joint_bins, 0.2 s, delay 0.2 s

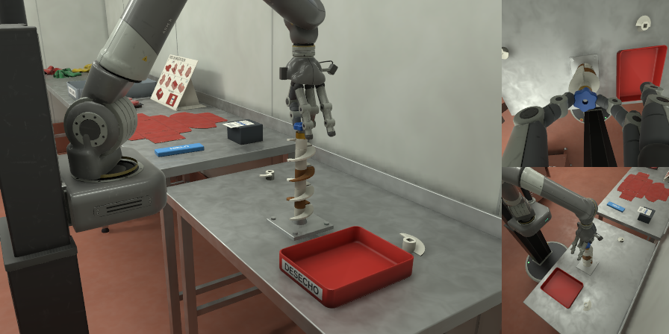R joints 34 26 49 99 -43 76 99, 590 29 307, 0 0 -100, -16 -99 0, 35, tips 0 -31 176, 30 103 173, 0 28 177, -30 97 175. Torso joints 741. Camera -142 -956 610, 47 82 -33, 86 -50 -1

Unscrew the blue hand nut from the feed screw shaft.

134 134 139 127 120 132 52 34 128 128 128 128 124 130 128 128 127 128 128 128 128
